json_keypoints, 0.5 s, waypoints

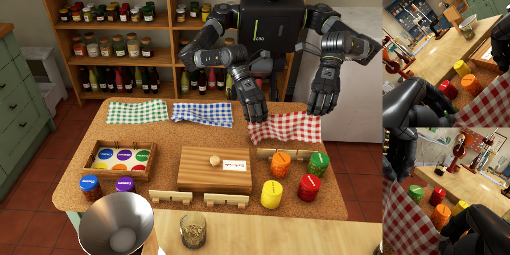R 703 -86 972, 16 26 -95, 93 29 24, 0, tips 16 47 121, 22 58 125, 4 57 124, -12 52 122, -27 55 109. L 711 71 1012, 23 -8 -97, -92 31 -24, 0, tips 17 -45 122, 23 -56 126, 4 -53 124, -13 -50 122, -28 -51 109. Base. Camera 1471 -218 1590, -75 -10 -66, -10 99 -3
{"right": {"points": [683.9, -117.5, 1086.0, 693.9, -88.7, 969.6, 712.4, -82.9, 974.3], "thumb": [16.1, 47.3, 120.7], "index": [22.5, 57.7, 125.4], "middle": [3.8, 56.8, 124.1], "ring": [-12.4, 52.3, 121.9], "little": [-27.3, 54.5, 109.3]}, "left": {"points": [683.4, 80.2, 1128.8, 701.6, 73.8, 1009.9, 720.0, 67.7, 1014.8], "thumb": [16.8, -45.5, 122.4], "index": [23.1, -55.7, 125.6], "middle": [4.0, -52.8, 124.1], "ring": [-12.8, -49.7, 121.8], "little": [-27.8, -51.2, 109.1]}, "base": [0.0, 0.0, 0.000]}

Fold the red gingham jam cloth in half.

{"right": {"points": [684.6, -107.8, 1117.1, 699.6, -93.9, 998.5, 717.9, -87.3, 1003.2], "thumb": [18.9, 67.3, 110.7], "index": [19.6, 39.6, 118.4], "middle": [4.3, 51.3, 121.6], "ring": [-12.4, 52.2, 121.9], "little": [-27.3, 53.5, 109.3]}, "left": {"points": [683.4, 80.4, 1128.2, 701.3, 73.9, 1009.3, 719.6, 67.4, 1014.1], "thumb": [19.0, -68.9, 110.2], "index": [20.1, -39.2, 118.2], "middle": [4.6, -47.5, 121.5], "ring": [-12.8, -49.6, 121.8], "little": [-27.7, -51.6, 109.1]}, "base": [0.0, 0.1, 0.000]}
